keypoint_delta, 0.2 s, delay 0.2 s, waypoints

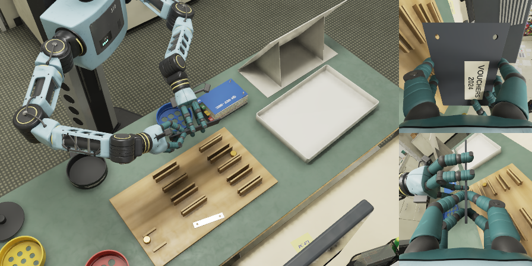R -68 1054 745, 65 51 57, 36 45 -82, 0, tips 19 -6 130, 19 8 131, -19 7 130, -19 -6 130. L -8 1078 783, 37 47 -80, 3 -87 -49, 107, tips 19 62 132, 19 -61 132, -19 -61 132, -19 62 131. Base. Camera 1297, 0 81 58, 100 0 0

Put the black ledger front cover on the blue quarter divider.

R471477474497496506502502495t500495501i500505501m500506500r500494500 L501500502499514507500488492t500481504i500533503m500531503r500467504 B500500499
